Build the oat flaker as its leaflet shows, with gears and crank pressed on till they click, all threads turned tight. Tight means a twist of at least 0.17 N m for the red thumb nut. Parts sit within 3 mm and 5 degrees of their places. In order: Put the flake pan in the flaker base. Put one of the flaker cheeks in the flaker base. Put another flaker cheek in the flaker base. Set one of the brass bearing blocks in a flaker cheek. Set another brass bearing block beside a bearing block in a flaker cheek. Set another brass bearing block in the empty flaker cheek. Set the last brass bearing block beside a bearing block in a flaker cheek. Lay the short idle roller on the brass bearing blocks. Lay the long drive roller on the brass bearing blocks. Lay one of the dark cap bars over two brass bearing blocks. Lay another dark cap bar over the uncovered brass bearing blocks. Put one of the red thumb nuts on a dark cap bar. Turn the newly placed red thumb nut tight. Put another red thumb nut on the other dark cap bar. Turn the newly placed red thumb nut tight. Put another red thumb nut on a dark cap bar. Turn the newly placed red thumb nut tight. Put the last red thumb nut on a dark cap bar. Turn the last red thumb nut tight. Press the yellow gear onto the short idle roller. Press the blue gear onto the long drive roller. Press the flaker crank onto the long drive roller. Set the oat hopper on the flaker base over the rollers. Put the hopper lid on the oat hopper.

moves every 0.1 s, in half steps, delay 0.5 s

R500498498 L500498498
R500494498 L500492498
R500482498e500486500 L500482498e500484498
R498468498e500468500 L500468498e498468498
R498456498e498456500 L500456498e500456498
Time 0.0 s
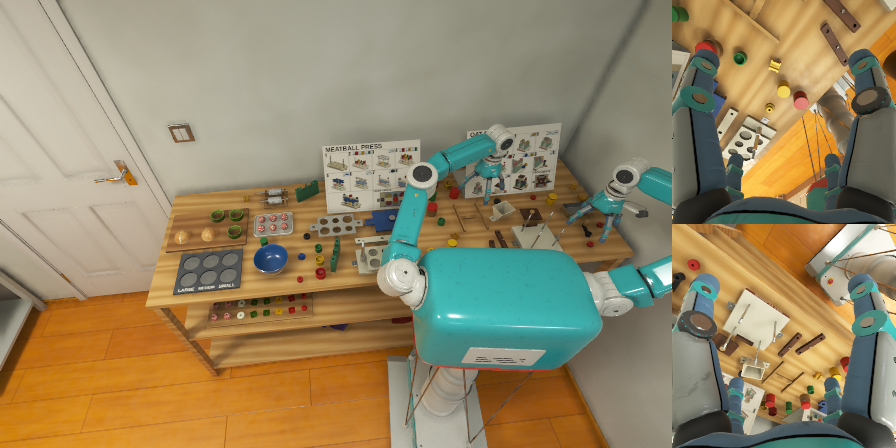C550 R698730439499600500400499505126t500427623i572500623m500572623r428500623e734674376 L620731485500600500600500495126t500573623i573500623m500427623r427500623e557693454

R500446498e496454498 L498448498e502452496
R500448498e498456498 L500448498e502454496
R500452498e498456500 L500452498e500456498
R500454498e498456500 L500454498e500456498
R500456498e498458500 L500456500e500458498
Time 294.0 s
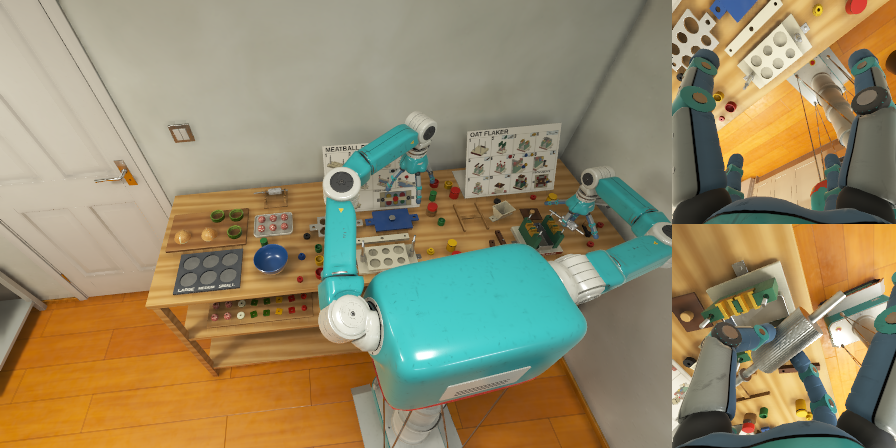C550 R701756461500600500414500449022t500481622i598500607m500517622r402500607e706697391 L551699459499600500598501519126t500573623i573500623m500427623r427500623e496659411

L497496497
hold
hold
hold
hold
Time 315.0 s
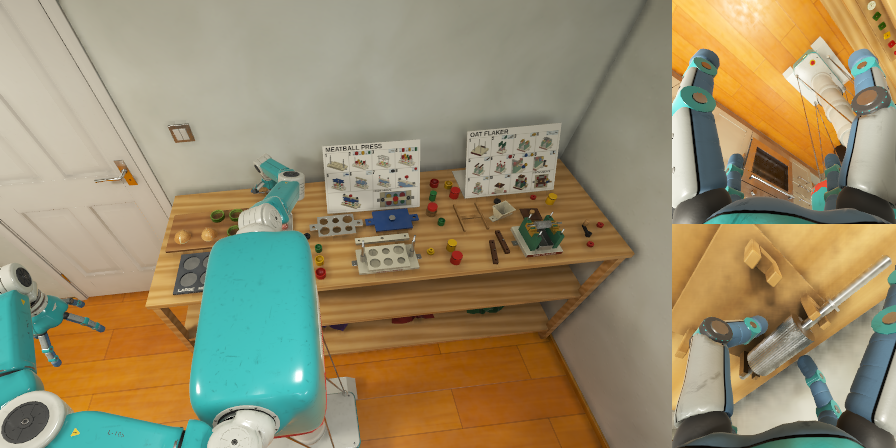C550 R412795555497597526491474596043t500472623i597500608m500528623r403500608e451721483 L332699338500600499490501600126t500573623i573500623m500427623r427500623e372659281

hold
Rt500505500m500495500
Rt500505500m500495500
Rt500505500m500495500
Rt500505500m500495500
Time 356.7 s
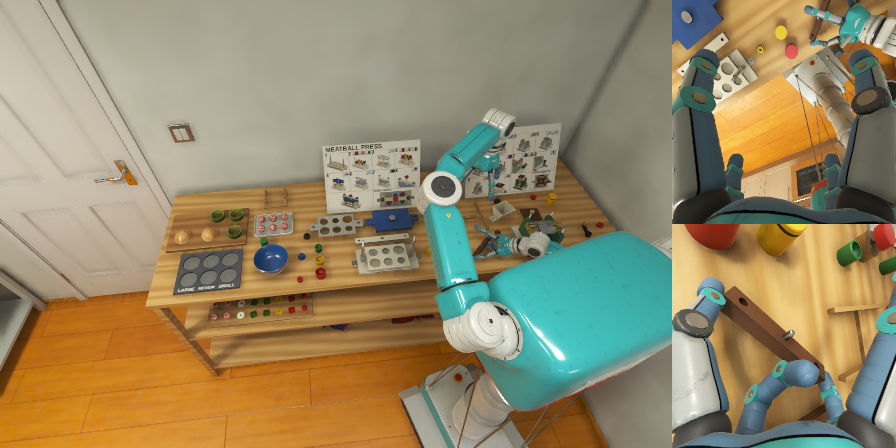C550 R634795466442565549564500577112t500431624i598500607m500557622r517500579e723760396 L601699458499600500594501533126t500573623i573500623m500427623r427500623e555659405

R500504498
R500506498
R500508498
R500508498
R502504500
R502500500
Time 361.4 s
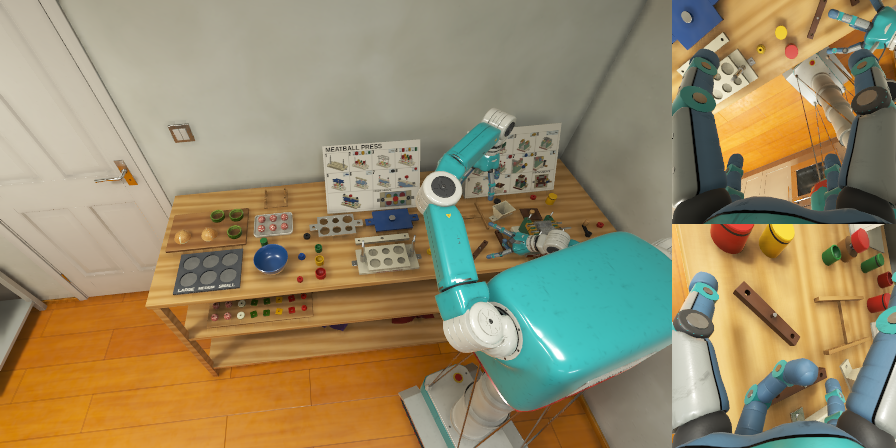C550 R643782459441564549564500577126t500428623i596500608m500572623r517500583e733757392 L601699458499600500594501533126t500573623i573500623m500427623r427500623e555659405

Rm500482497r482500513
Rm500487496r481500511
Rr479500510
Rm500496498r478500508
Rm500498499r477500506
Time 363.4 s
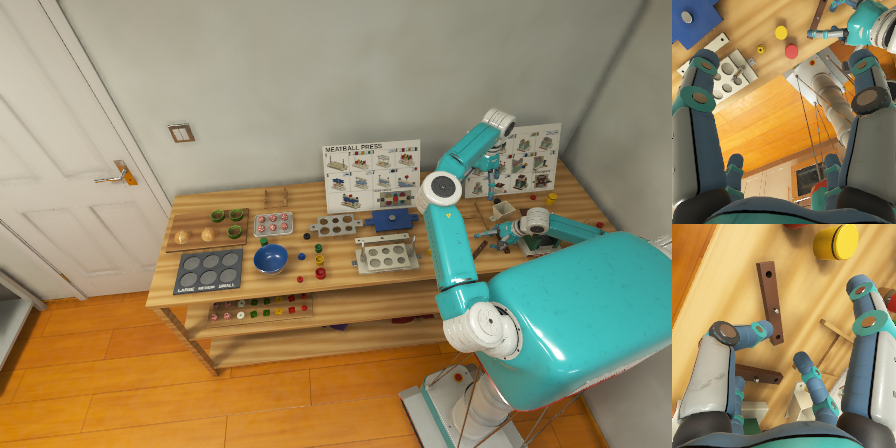C550 R638780463465589529505471596031t500478623i571500623m500522624r429500624e726744423 L601699458499600500594501533126t500573623i573500623m500427623r427500623e555659405

R489512507488454477500
R492516503491468485500
R496518500495484492500
R498514498498494496500
R500508498
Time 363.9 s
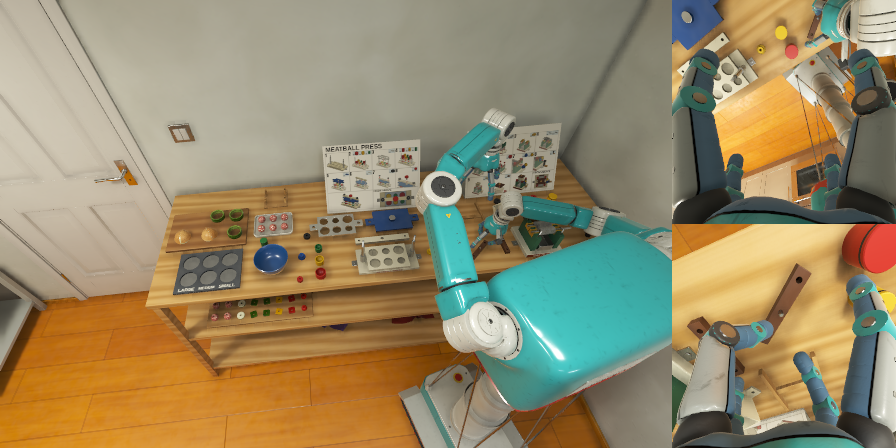C550 R633782466490599507444489582031t500478623i571500623m500522624r429500623e709732441 L601699459499600500594501533126t500573623i573500623m500427623r427500623e555659405

hold
hold
hold
R502506498
R502518498
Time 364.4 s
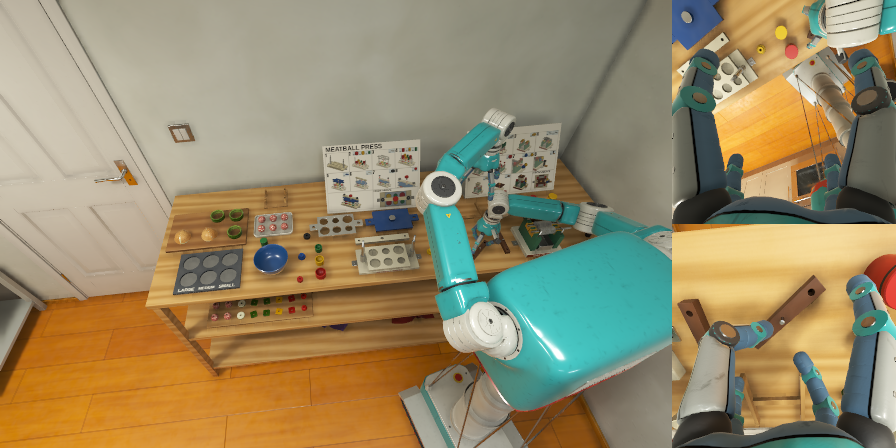C550 R631786467500600500427501568031t500478623i571500623m500522624r429500623e700729444 L601699458499600500594501533126t500573623i573500623m500427623r427500623e555659405

R502530496
R502538498
R502536498502498500500
R502530498
R502520498
R502512498
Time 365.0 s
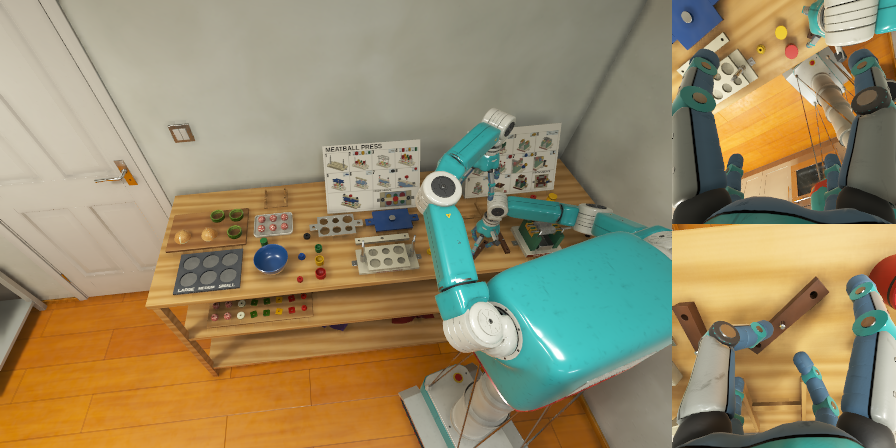C550 R632790467500600500427500569031t500478623i571500623m500522624r429500623e700730443 L601699458499600500594501533126t500573623i573500623m500427623r427500623e555659405

hold
hold
hold
hold
hold
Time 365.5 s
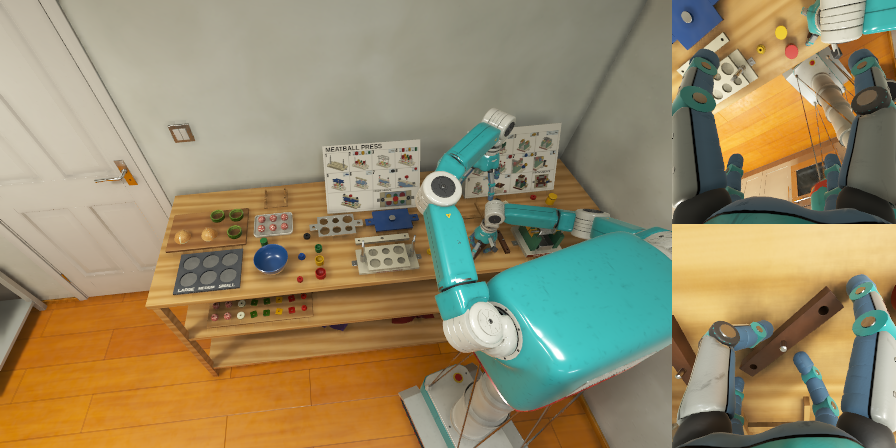C550 R632798467500600500427500568031t500478623i571500623m500522624r429500623e699734441 L601699458499600500594501533126t500573623i573500623m500427623r427500623e555659405

R500496498
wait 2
Rt500507500i496500500m500493500r503500500
hold
Ri496500500r504500500
Ri495500500r505500500
Ri494500500r505500500
Ri494500500r506500500
Ri496500499r505500499
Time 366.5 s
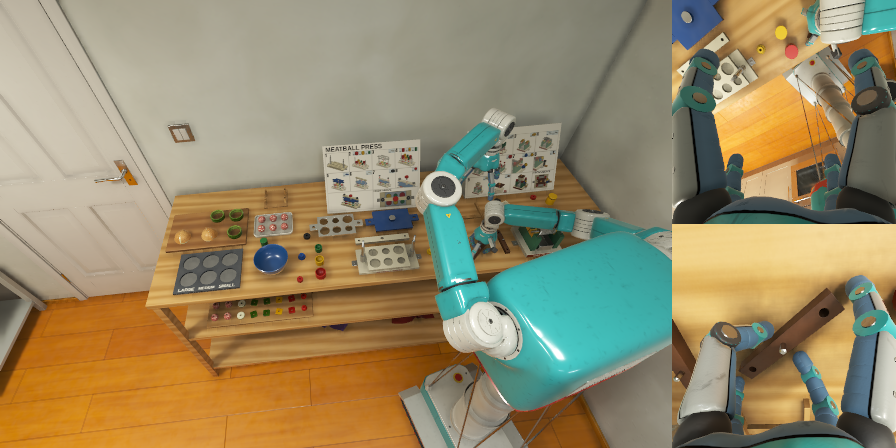C550 R632799467500600500427500568026t500481624i569500624m500520624r430500624e699734441 L601699458499600500594501533126t500573623i573500623m500427623r427500623e555659405

Ri496500499r506500499
Ri494500499r506500499
Ri491500499r509500499
Ri489500500r511500500
Ri487500501r513500501
R500494498t500505500i496500502m500495500r504500502
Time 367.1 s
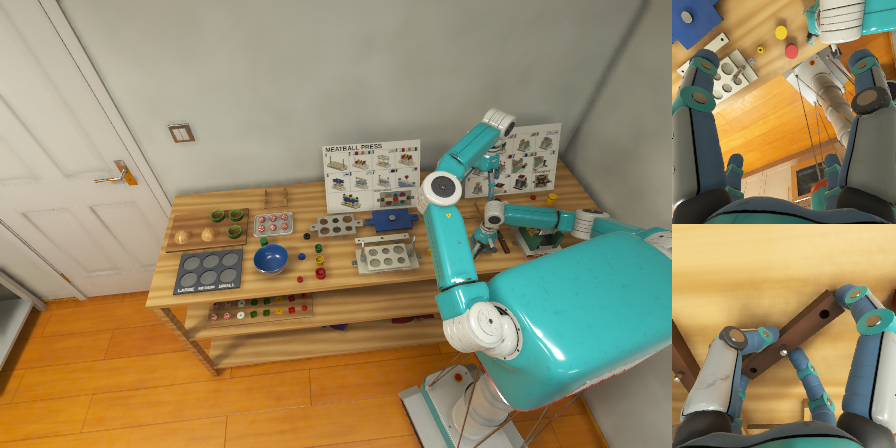C550 R632799467500600500427500568018t500485624i562500623m500515624r437500623e699734441 L601699459499600500594501533126t500573623i573500623m500427623r427500623e555659405

R500488498t500506500m500494500
R502478500t500502500m500496500e507486507
R508460499500496500500t500505496i486500502m500491495r514500502
R514444501500492500500t500510493i477500501m500484490r523500501
R522430504500484502500t500515491i470500500m500479486r530500500
R533420507500476502500t500514492m500480487
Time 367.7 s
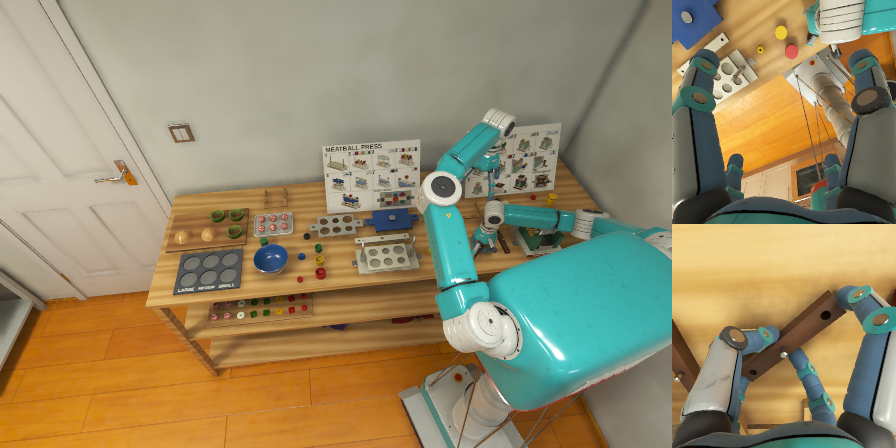C550 R632799466500600500427500568017t500485624i562500621m500515624r438500621e699734441 L601699459499600500594501533126t500573623i573500623m500427623r427500623e555659405

R541414506500470502500t500513493m500481488
R547412508500466502500i472500500r528500500
R551416509500466500500
R555426509500466500500
R565442512502464502500
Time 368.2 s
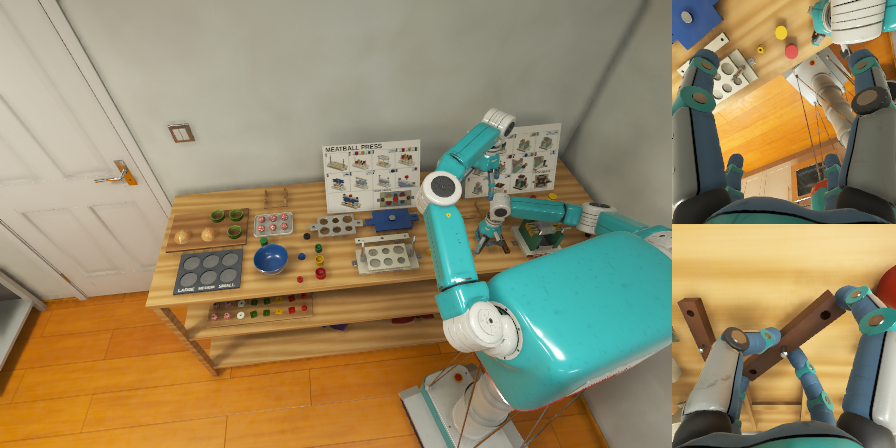C550 R635787467500600501422499563013t500487623i561500622m500513624r439500622e704728444 L601699459499600500594501533126t500573623i573500623m500427623r427500623e555659405

R576460515502464502500
R586478516500466500500
R592492516500466500500
R590498516502468500500
R584504514502470500500
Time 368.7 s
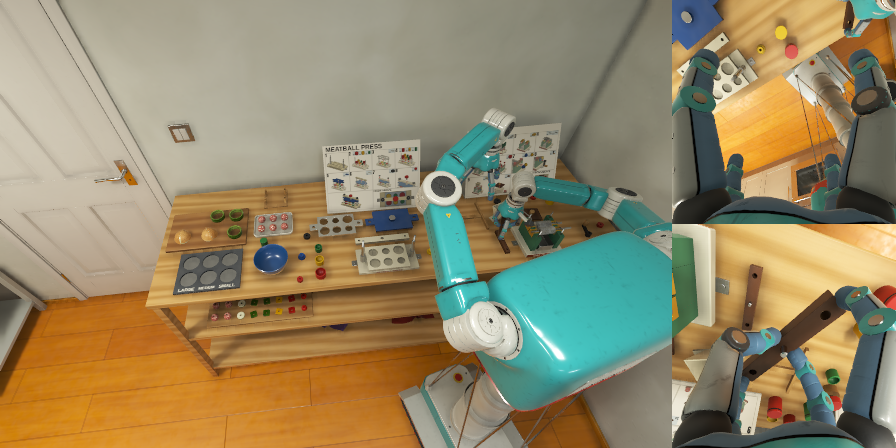C550 R648765469498600501407498536013t500487623i561500623m500513623r439500622e718716447 L601699459499600500594501533126t500573623i573500623m500427623r427500623e555659405

R563512512502476500500
R543518506500484500500
R522516504
R508512501500498500500
R502506498t500512494m500482489
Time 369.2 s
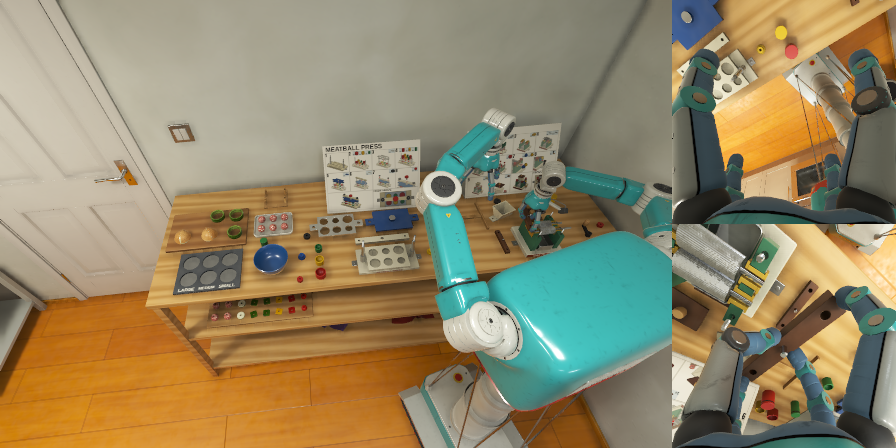C550 R671760474497600502400497504013t500487623i561500623m500513623r439500622e737707440 L601699459499600500594501533126t500573623i573500623m500427623r427500623e555659405

hold
hold
R500498498
hold
hold
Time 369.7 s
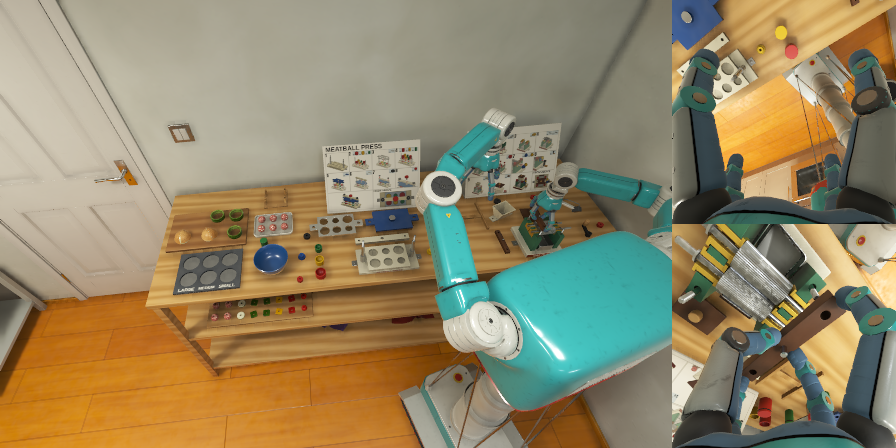C550 R681764476496600502400496491013t500487623i561500623m500513623r439500622e744706436 L601699459499600500594501533126t500573623i573500623m500427623r427500623e555659405

R502500498
R502502498500498500500
R502506498
R502508496498498500500
R502510496
R500512498
R500514500t500511495i473499500m500483490r527499500
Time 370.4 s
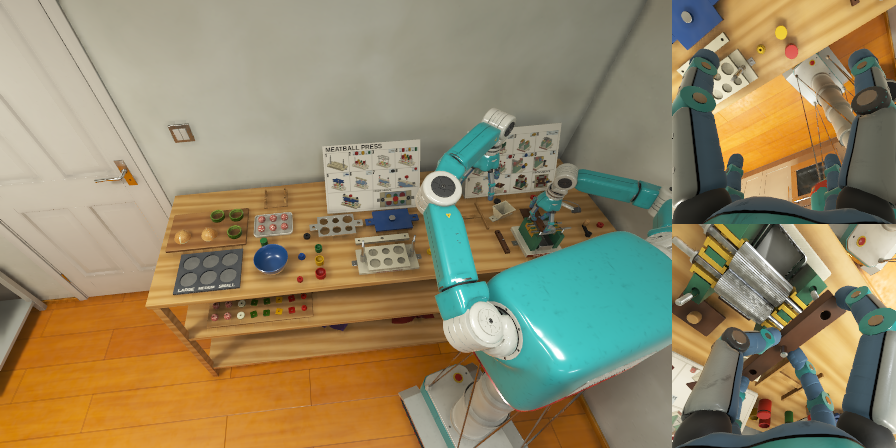C550 R681765476496600502400496491013t500487623i561500623m500513623r439500622e744706436 L601699458499600500594501533126t500573623i573500623m500427623r427500623e555659405

R502518498
R502522498
R500526498
R500520498
R502514498
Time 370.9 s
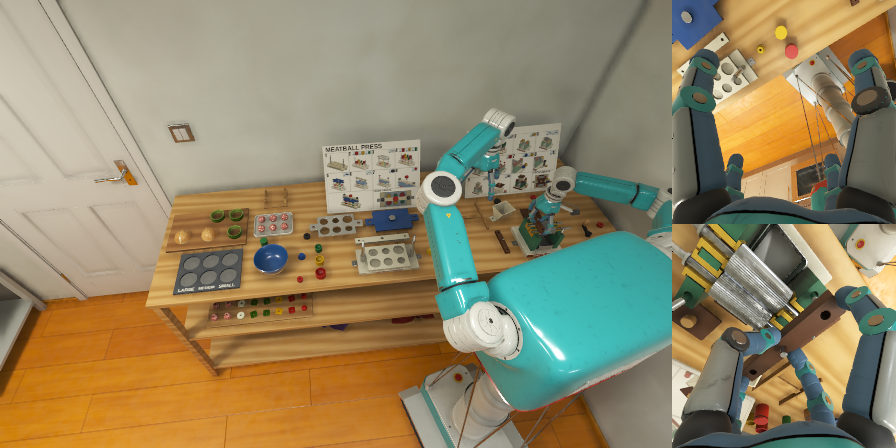C550 R681769476496600501401496490013t500487623i561500622m500513623r439500622e744708435 L601699458499600500594501533126t500573623i573500623m500427623r427500623e555659405

R500506498
hold
hold
Rt500498498i499500501m500501499r501500501
Rt500495499i497500502m500503500r503500502
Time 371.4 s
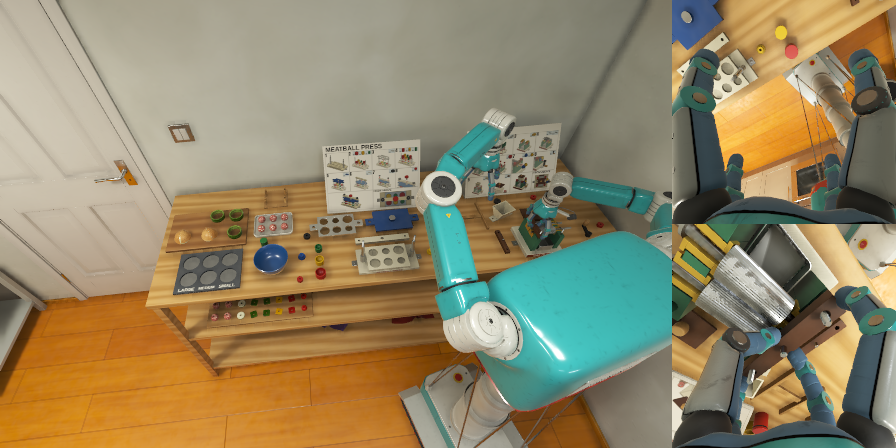C550 R681775476496600501401496490013t500487623i561500622m500513623r439500622e743711435 L601699458499600500594501533126t500573623i573500623m500427623r427500623e555659405

Rm500504500
Rt500495499i497500502m500504500r503500502
Rt500494501i497500502
Rt500496501m500504500r503500502
Rt500498501i498500501m500504500
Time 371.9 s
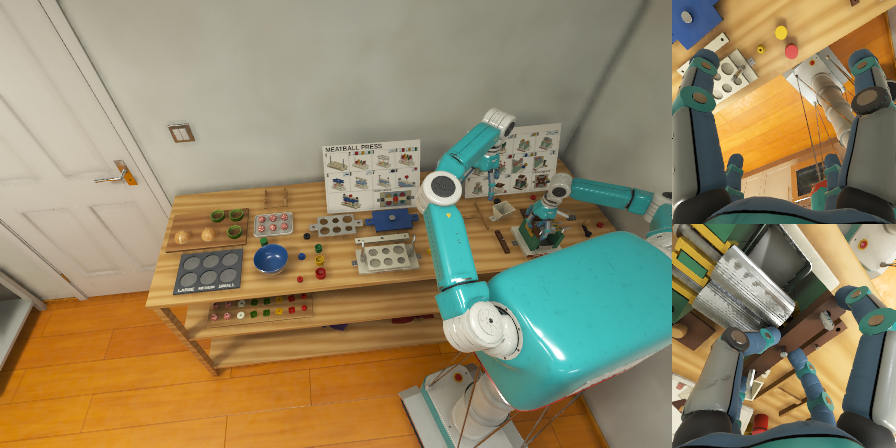C550 R681776476496600501401496490015t500486623i562500623m500514623r438500623e743711435 L601699459499600500594501533126t500573623i573500623m500427623r427500623e555659405

hold
hold
hold
hold
R502498498
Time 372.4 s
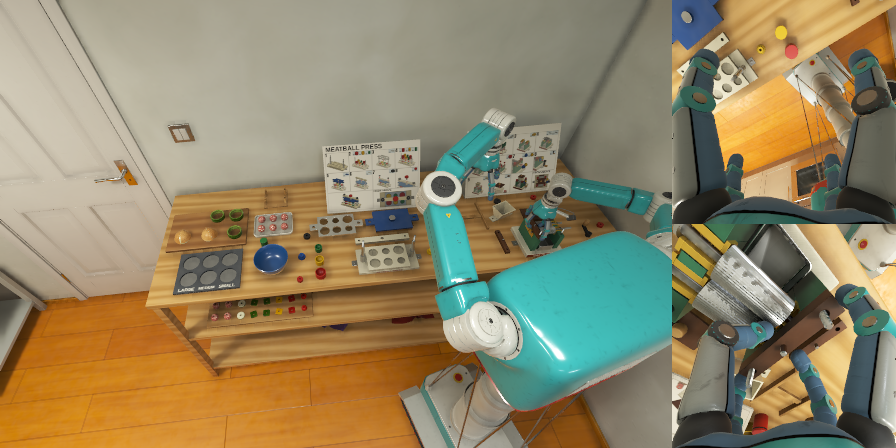C550 R681775476496600501401496490027t500478623i562500624m500519623r437500624e743711435 L601699458499600500594501533126t500573623i573500623m500427623r427500623e555659405

hold
hold
R502492498i511500498r488500497
R502484498i512500497r486500496
R500472500i512500497r485500495
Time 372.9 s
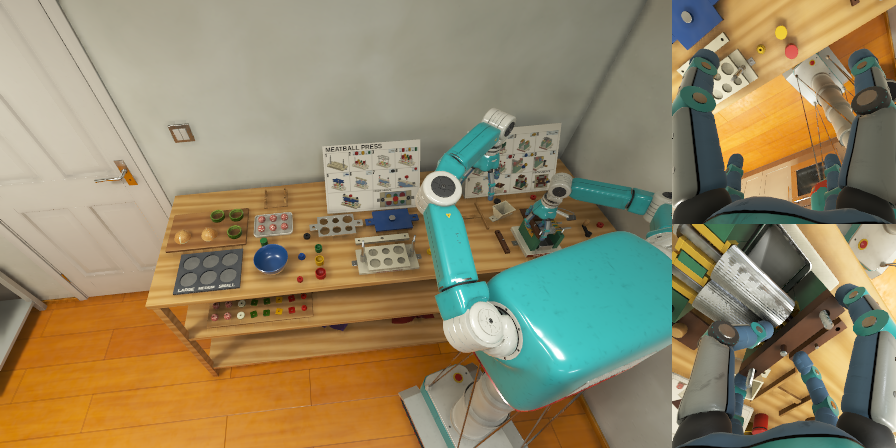C550 R681775476496600501401496490030t500478623i562500624m500521623r437500625e743711435 L601699458499600500594501533126t500573623i573500623m500427623r427500623e555659405

R500462500i504500499r495500498
R500458498i499500500r502500501
R500462498i497500501r505500502
R502476500
hold
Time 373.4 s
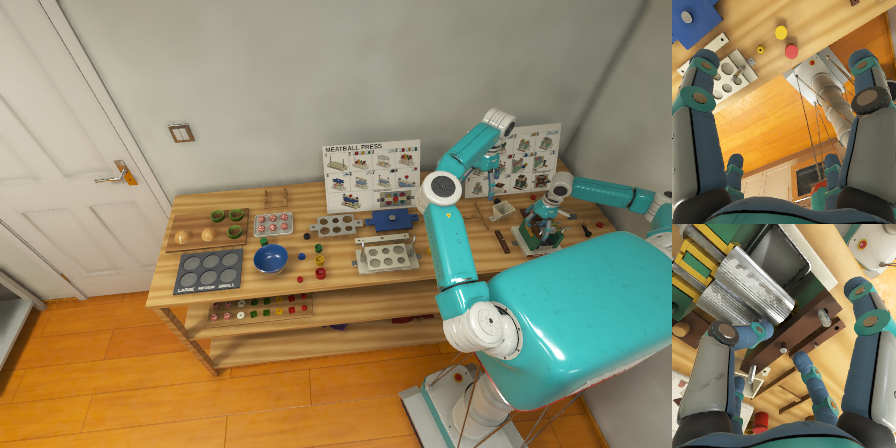C550 R682773475496600501401496490030t500478623i571500623m500521623r427500622e743711435 L601699458499600500594501533126t500573623i573500623m500427623r427500623e555659405

Rr502500501
Rr501500501
hold
R498492498500504500500
R494488499500512500500
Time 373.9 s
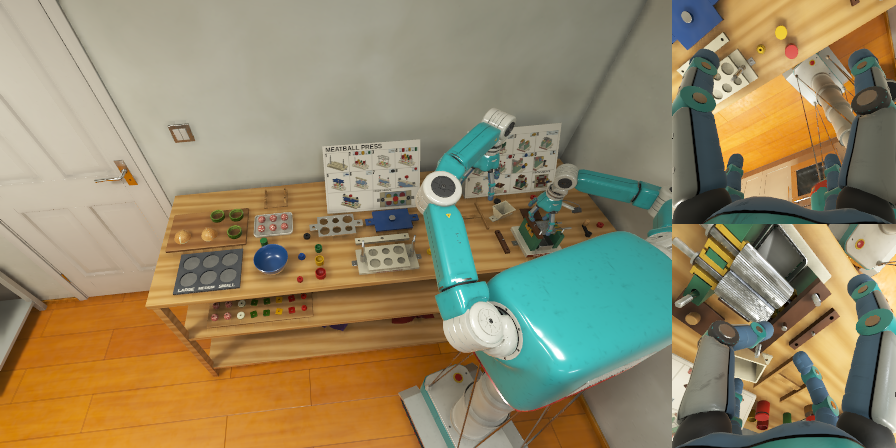C550 R682766476496600501401496490030t500478623i571500623m500521623r428500623e744706435 L601699458499600500594501533126t500573623i573500623m500427623r427500623e555659405

R488484497500526500500
R482484498498540500500
R474488500498556500500
R468494501498568500500
R466496499498572500500e471512517
R466498499498574498500
R466498499500576500500
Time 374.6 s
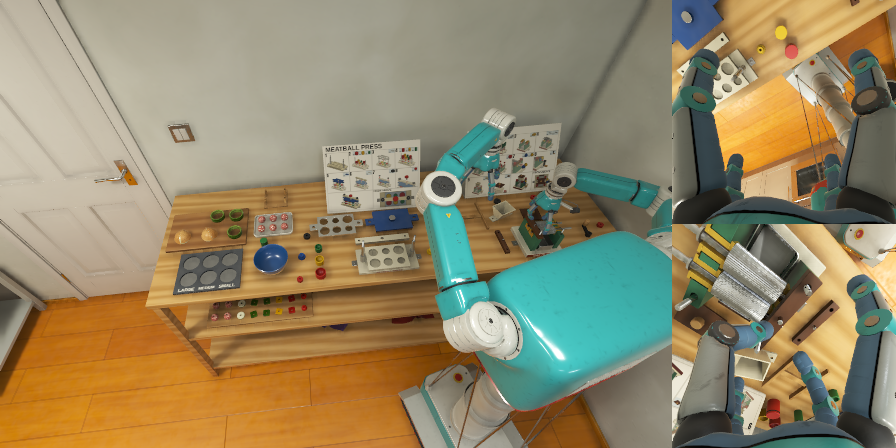C550 R680763476496600501400496504030t500478623i571500623m500521623r429500623e743706436 L601699458499600500594501533126t500573623i573500623m500427623r427500623e555659405

R466498499500576500500
R466496499498574500500
R466496499498574500500
R466498499500576500500
R470502499500576500500
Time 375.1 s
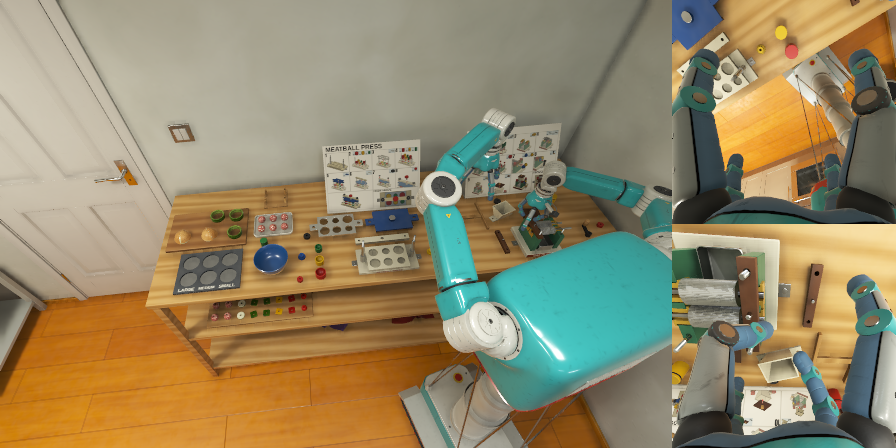C550 R671763476497600501423498564030t500478623i571500623m500521623r429500623e736710440 L601699458499600500594501533126t500573623i573500623m500427623r427500623e555659405

R476508498500574500500
R484516499500574500500
R492524499500576500500
R498528498500576500500
R500532498500574500500
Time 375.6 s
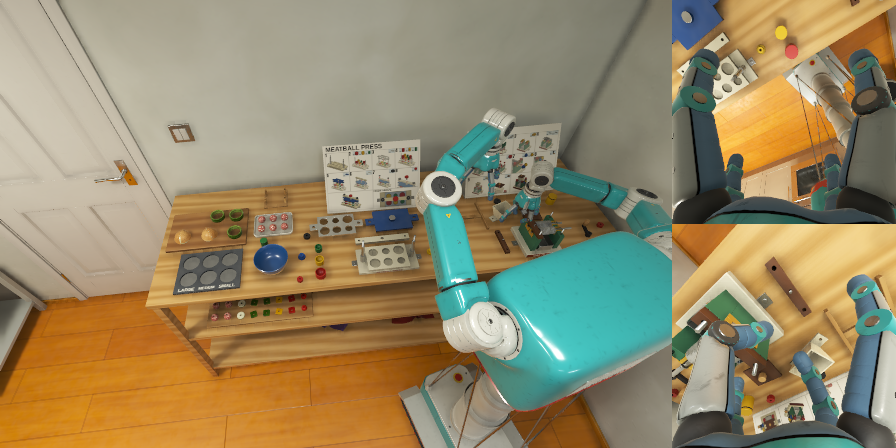C550 R661763477498600501483499599030t500478623i571500623m500521623r429500623e728715443 L601699459499600500594501533126t500573623i573500623m500427623r427500623e555659405

R500532498500574498500
R500532496500574498500e491524489
R502532498500574500500
R502534498500572500500
R502536498502566500500
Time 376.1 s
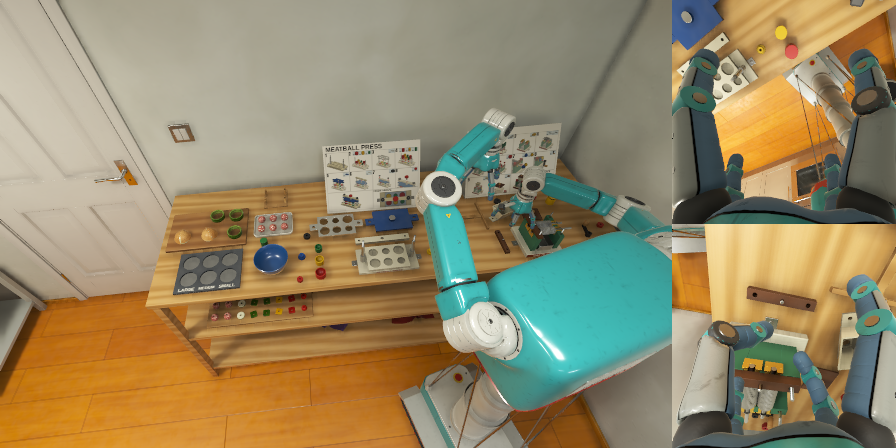C550 R658769477499600501552500586030t500478623i571500623m500521623r429500623e722722442 L601699459499600500594501533126t500573623i573500623m500427623r427500623e555659405

R500536496502550500500
R500532498500534500500
R500524498500520500500
R502516498
R502508498
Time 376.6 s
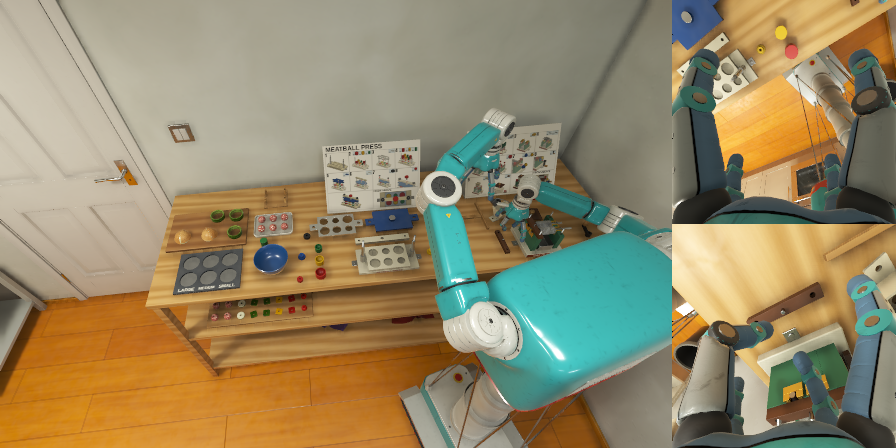C550 R658779477500600500594500533030t500478623i571500623m500521623r429500623e720730439 L601699458499600500594501533126t500573623i573500623m500427623r427500623e555659405

R500500498500500500500
hold
hold
hold
hold
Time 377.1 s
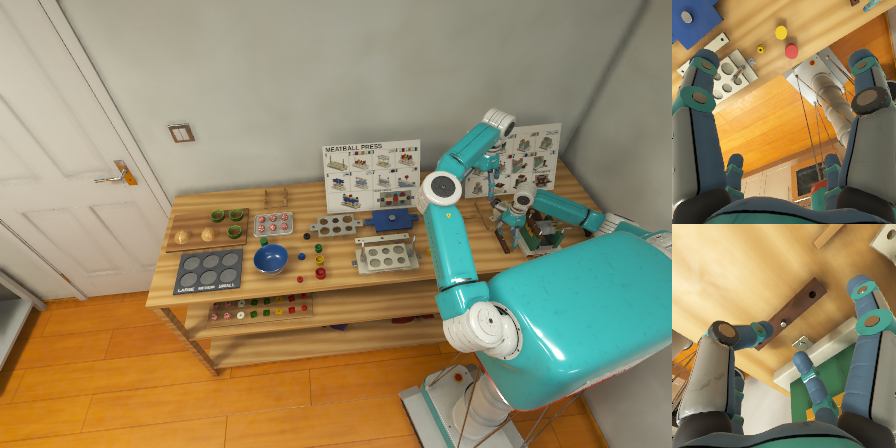C550 R658787477500600500599500511030t500478623i571500623m500521623r429500623e718735435 L601699459499600500594501533126t500573623i573500623m500427623r427500623e555659405

R502508498
R502518498
R502530496
R502536496
R502536498
R500530498
R500522498
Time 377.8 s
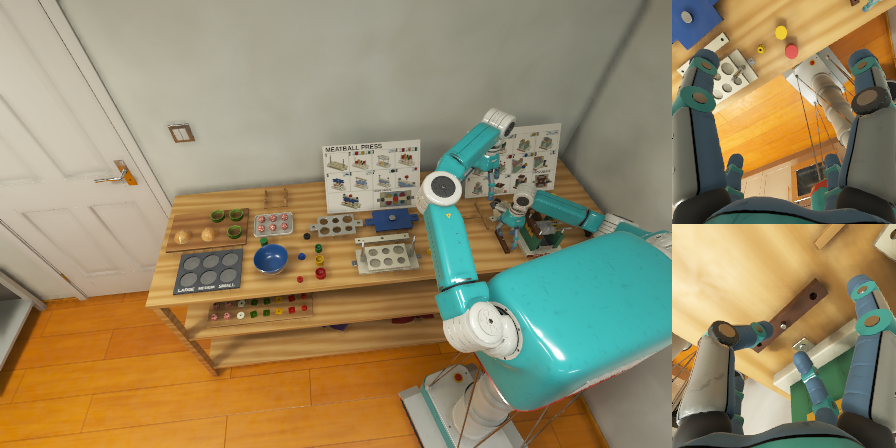C550 R658788477500600500599500511030t500478623i571500623m500521623r429500623e718736435 L601699458499600500594501533126t500573623i573500623m500427623r427500623e555659405

R502512498
hold
hold
hold
hold
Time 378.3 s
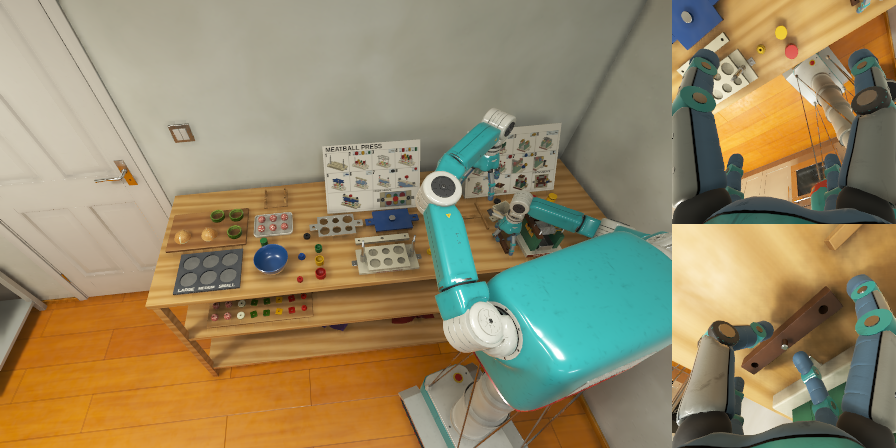C550 R658798476500600500599500511030t500478623i571500623m500521623r429500623e716739433 L601699458499600500594501533126t500573623i573500623m500427623r427500623e555659405

hold
R500496500
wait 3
Rt500507501i493500501m500494500r504500500
hold
Rt500506500m500494500r504500500
Ri493500500r505500500
Rr506500500
Rr506500500
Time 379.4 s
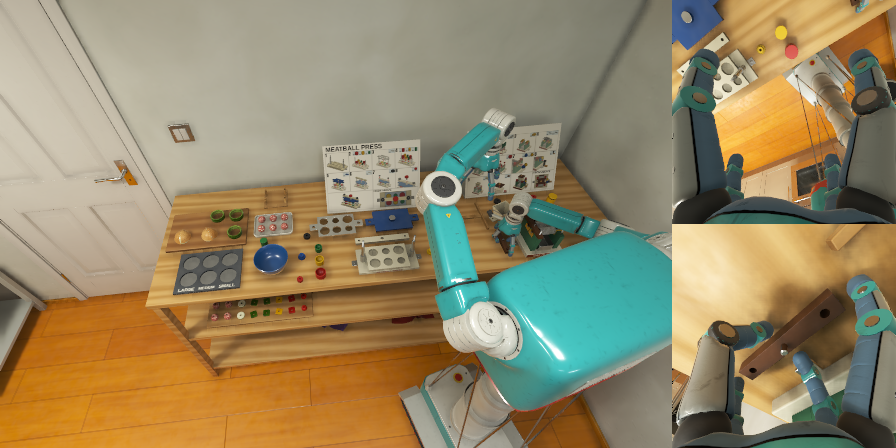C550 R658799477500600500599500511030t500478623i571500623m500521623r429500623e716740433 L601699458499600500594501533126t500573623i573500623m500427623r427500623e555659405

Ri497500499r506500499
Ri495500499r507500499
Ri493500499r507500499
Ri490500500r510500500
Ri488500501r512500501
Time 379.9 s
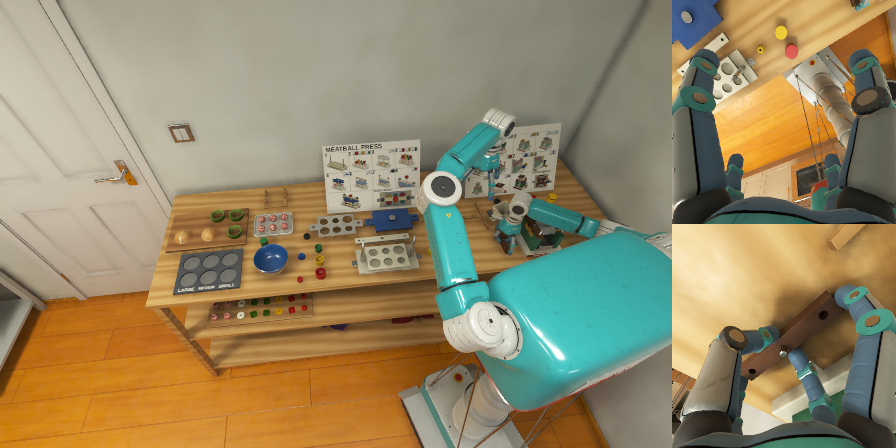C550 R658799477500600500599500511017t500485623i562500623m500516623r436500624e716740433 L601699458499600500594501533126t500573623i573500623m500427623r427500623e555659405

Ri487500502r514500502
R500494498t500504500i496500502m500495500r504500502
R500488498t500505500m500494500
R502476498t500501499i495500501m500498499r505500501
R506458499t500505497i485500502m500491495r515500502e515482511
R512440501t500510494i477500501m500484490r524500501
R520424500t500514492i471500500m500480487r529500500
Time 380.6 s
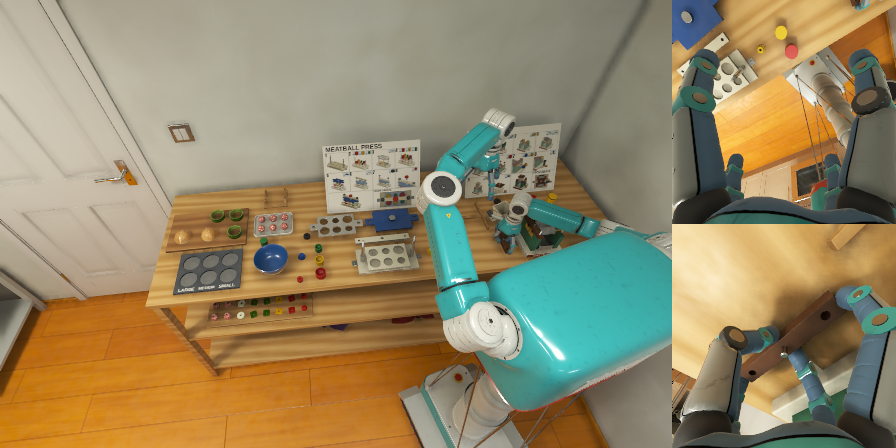C550 R658799477500600500599500511017t500485623i561500622m500515623r438500622e716740433 L601699458499600500594501533126t500573623i573500623m500427623r427500623e555659405

R528412499t500513493
R534404501m500482489
R538402500t500512493i473500500
R542404500r527500500e541446514
R544408502e552422517
